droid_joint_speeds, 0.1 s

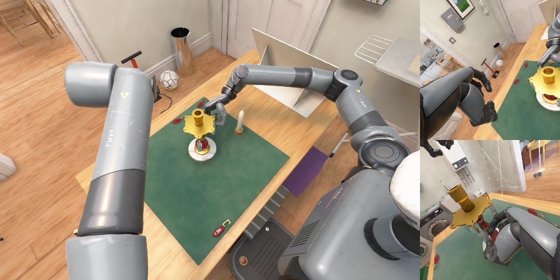R joints 66 66 -60 91 142 -58 10, 563 -77 137, -59 63 -50, 78 61 -15, 3, tips 17 31 108, 25 57 109, 6 44 69, -13 41 61. L joints 132 66 -109 90 122 -56 14, 642 130 347, 1 -1 -100, -87 50 -1, 10, tips 17 -28 108, 26 -65 109, 6 -44 75, -13 -40 66. Torso joints 583. Camera 240 243 762, 39 -37 -84, -72 -70 -3

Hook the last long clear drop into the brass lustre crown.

[-0.03, 0.11, -0.01, 0.13, -0.01, 0.15, 0.08, 1.00, 0.000, 0.000, 0.000, 0.000, 0.000, 0.000, 0.000, 0.000, 0.000, 0.000, 0.000, 0.000, 0.01, 0.01, 0.00, 0.01, 0.00, 0.00, 0.01, 0.89, 0.000, 0.000, 0.000, 0.000, 0.000, 0.000, 0.000, 0.000, 0.000, 0.000, 0.000, 0.000, 0.000]
